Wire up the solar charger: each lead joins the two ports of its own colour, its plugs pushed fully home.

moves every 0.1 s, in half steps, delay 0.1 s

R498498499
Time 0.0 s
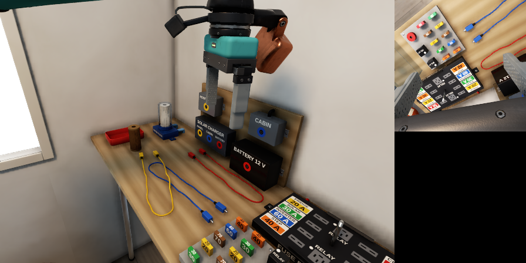C525 R513541345500600500472500596110

E490506
E465520
E433539
E407553
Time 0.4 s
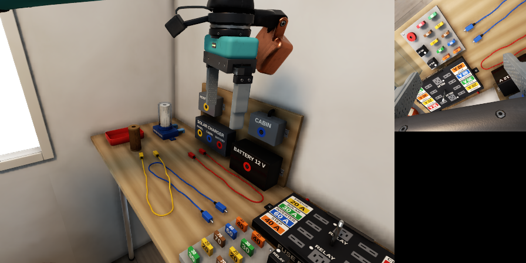C525 R513541345500600500472500596110

E400557
E415548
E446531
hold
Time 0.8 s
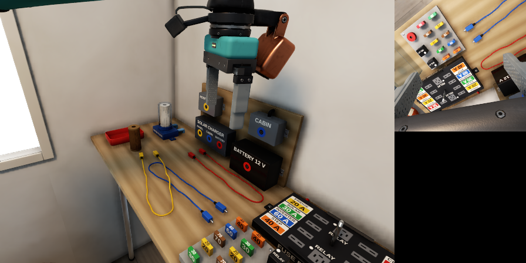C525 R513541345500600500472500596110

hold
hold
hold
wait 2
R490502512502498494500
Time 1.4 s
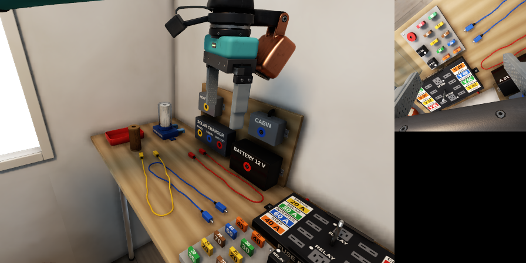C525 R513541345500600500472500596110

R482508526504494487500
R470514547506488479500
R461520561511484472500
R455524574513482466500
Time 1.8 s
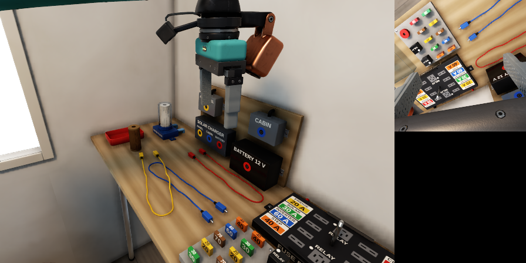C525 R511543350507600502469500595110

R452526579514480465500
R448528581516480463500
R449528583517478464500
R449528582518478464500
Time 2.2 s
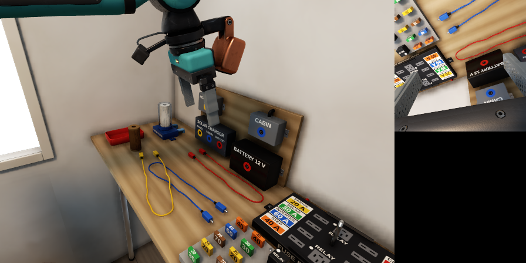C525 R503548362525596511459500591110

R449528584520478463500
R448528584523480464500
R447528583524480465500
R451526580523480469500
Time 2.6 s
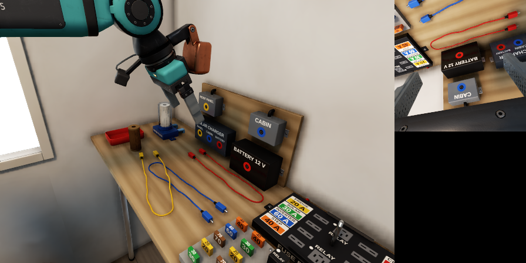C525 R495552376542587525448500586110

R455526573521480471500
R463520559518484476500
R471514541514488483500
R482508524
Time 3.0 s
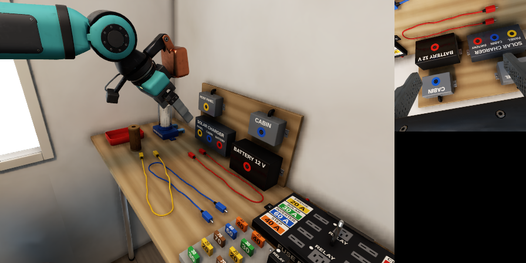C525 R489557387551577538440500580110

R490502513504496495500
hold
R497498500
hold
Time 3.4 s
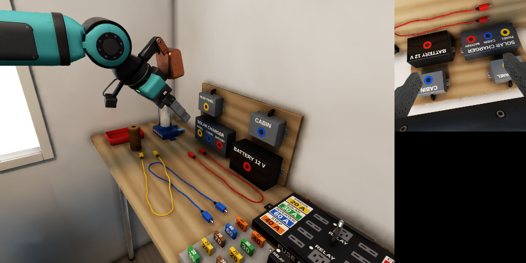C525 R487557390553574541438500579110

hold
hold
hold
R497496500
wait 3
R502506507500494500496
R509516515498484499488
R517530527497474498500
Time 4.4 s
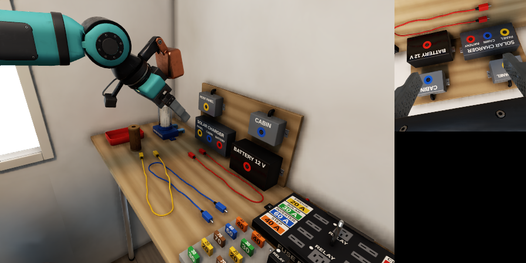C525 R487557390552574542438500578106

R523538535494464498491
R526546543493458496500
R528550545492454497491
R528552547493452495500
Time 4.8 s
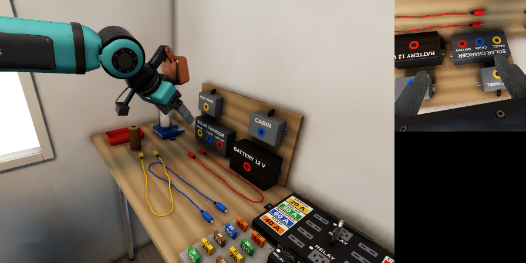C525 R491563395545575548425503566089

R528552546494452495492
R529552548494452494500
R530552548494452494491
R530552548495452494500
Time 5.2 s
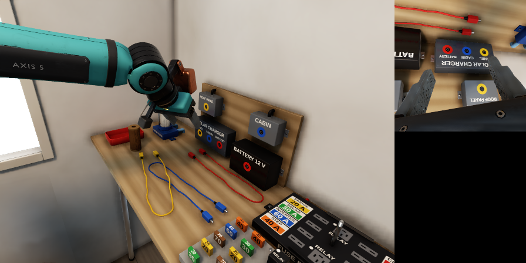C525 R496572403534576555410508544072

R530552546495454493491
R530552547496454493500
R528552546495452495491
R529552547497452493500
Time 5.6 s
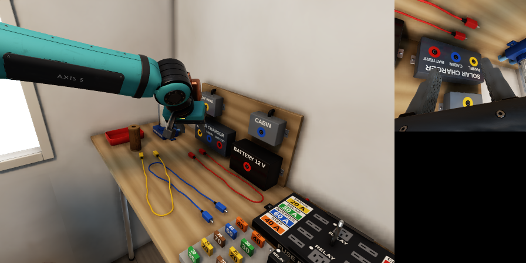C525 R501581411521577560402512519054

R530552547497452492492
R528552547498452492500
R529552547498454492492
R528550545499454492500
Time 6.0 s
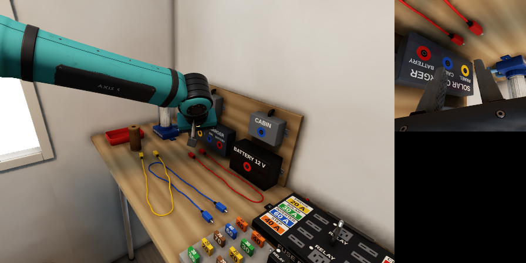C525 R506590418508578562402516492037

R526548540499458494497
R521538533499466494500
R516528523499474496500
R508514513
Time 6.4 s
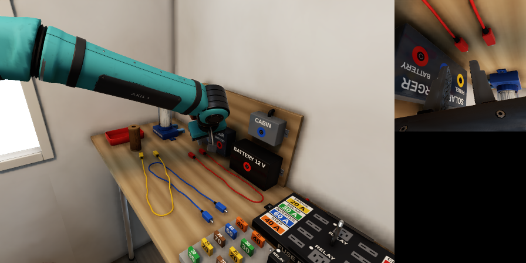C525 R510598425496579561407520468026

hold
hold
R498498499
hold
hold
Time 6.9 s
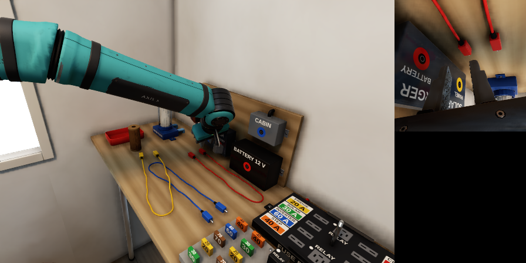C525 R512600427493579561410521462026

R494514510
R487530521
R484546528
R486550529
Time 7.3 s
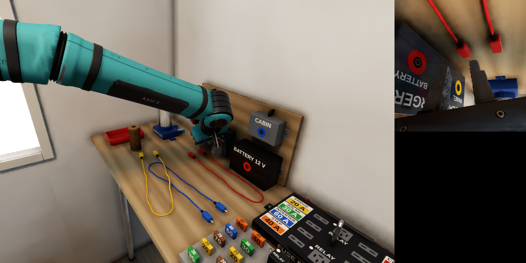C525 R511603429493579561410521462026

R486546522
R491538516
R495524507500502500500
hold
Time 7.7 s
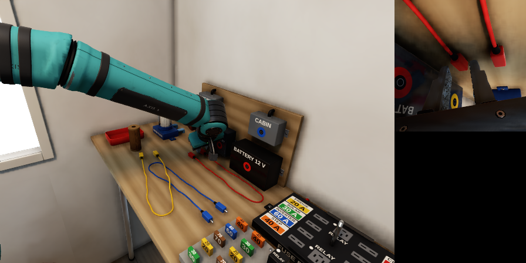C525 R509611433493579561410521462026

hold
hold
R498498499500500500474
hold
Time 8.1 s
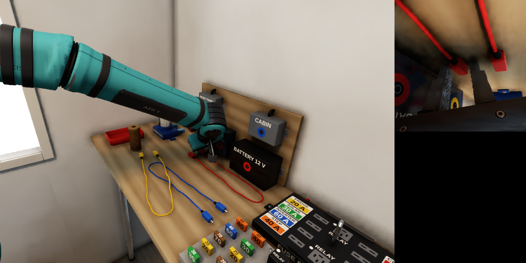C525 R509612433493579561409521463026

hold
hold
R497496497
R497486492498502504500
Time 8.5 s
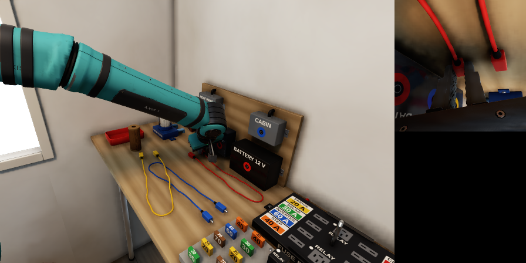C525 R509612433493579561409521463013

R495472485498506506500
R496458479495510511500
R496448473495512513500
R495452474495512513500
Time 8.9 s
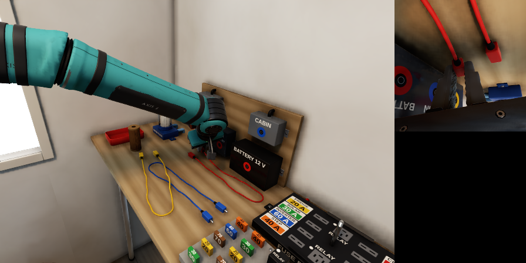C525 R508608431492580560407517466013

R497460480497510509500
R496474486
R498486493
R497494497499500502500
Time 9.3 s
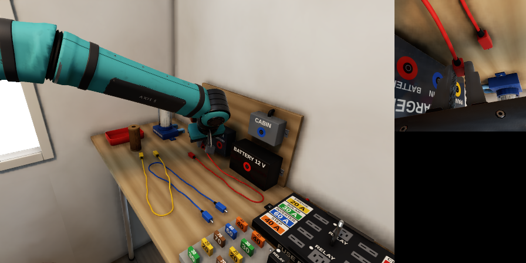C525 R508602428491581559405511470013

hold
hold
hold
R505492489500508500500
R511488478502518501500
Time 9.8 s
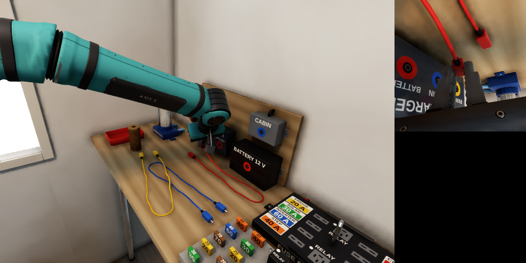C525 R508602428490581558405510470013

R517482463501530502500
R523480452499538502500
R527478445499546504500
R530480442499548504500
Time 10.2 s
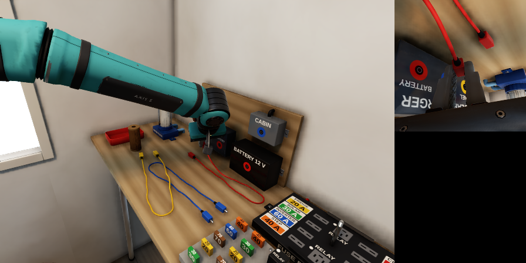C525 R510600424497580559402509483013

R531482439500550504500
R532486437500550502500
R532490437500552502500
R532494438500552504500
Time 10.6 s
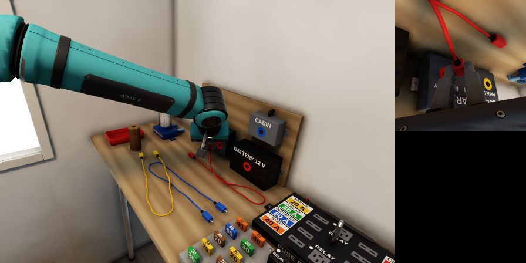C525 R515597414511581558401507510013

R531498437501550504500
R531502436501550504500
R533504436501550504500
R534504436501550502500
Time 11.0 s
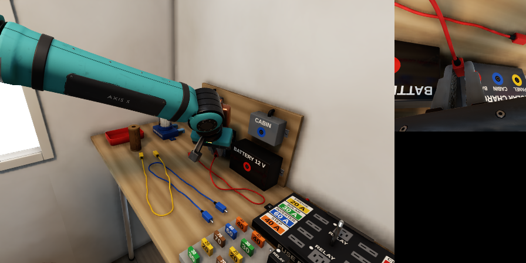C525 R521597404525581553408504538013

R538508441501550502500
R540510446501550502500
R547514456502550503500
R551514465502548503500
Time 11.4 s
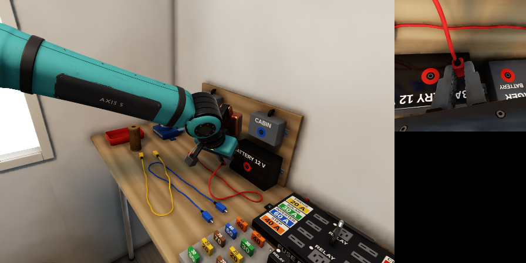C525 R527599395538581545422502562013

R548514475501538501500
R538510486501528499500
R524506494501518498500
hold
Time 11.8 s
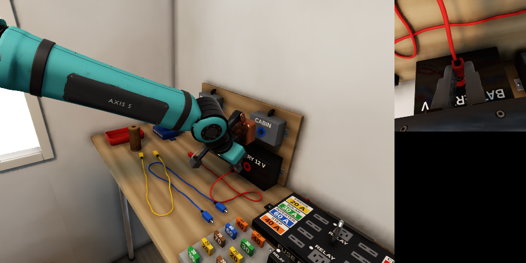C525 R535601390546581536438500578013

hold
R500498497500500500500
hold
hold
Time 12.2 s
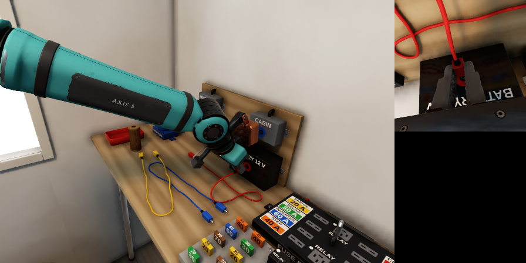C525 R536602390548581535441500581013

hold
R500498503
R504498505499502502500
R507498508
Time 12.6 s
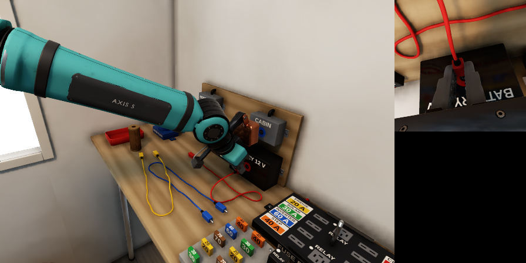C525 R537602390547581535441500581013

R508498506
R508496506
R510496507
R511496508
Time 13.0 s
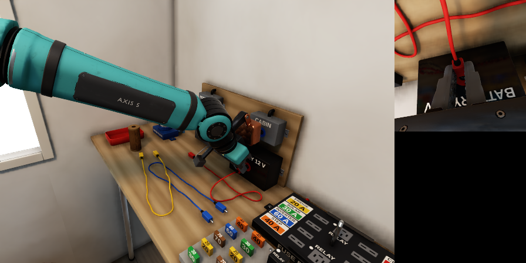C525 R538602391547581534442500581013

R511496508
R513498509
R515498510
R516498512
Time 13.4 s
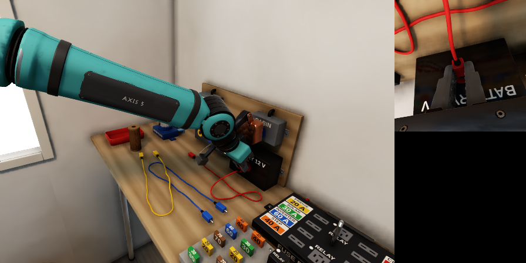C525 R540602392546582534442500581013

R518498513
R515498511
R511498508
R508498506
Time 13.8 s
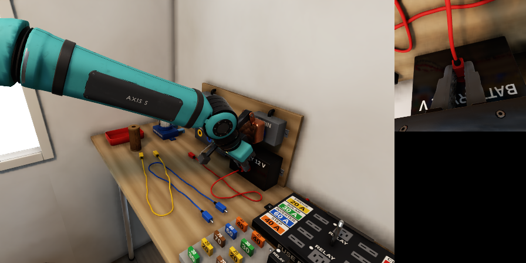C525 R540602393546582534441500581013

R503498502
R500498500
R497498498
hold
hold
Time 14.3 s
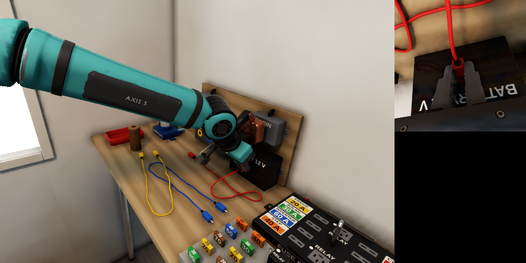C525 R540602393546582534442500581013

hold
R497498498500500500513
hold
hold
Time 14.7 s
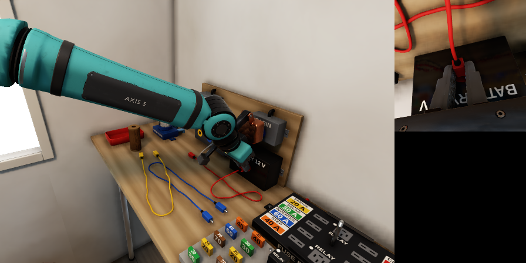C525 R540602393547582534442500581025

hold
R494494495501496498500
R484488491501490498500
R473482486501480498503
